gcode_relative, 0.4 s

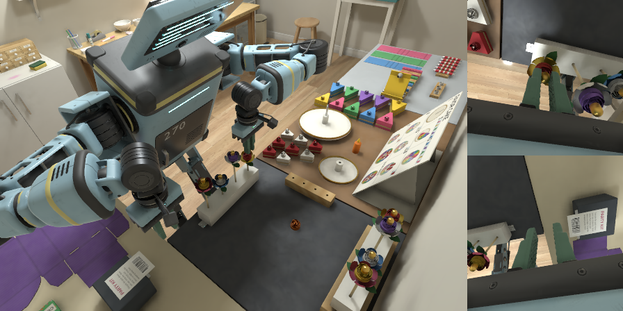R 380 -313 254, 1 0 -100, 0 -100 0, 24. L 308 93 173, 0 1 -100, -1 -100 -1, 13. Base. Camera 763 -462 819, -50 53 -68, 76 64 -7

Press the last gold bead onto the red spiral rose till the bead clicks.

T2 G91 G1 X-8.0 Y0.0 Z-4.8 A0.0 B0.0 C0.0 S0.0
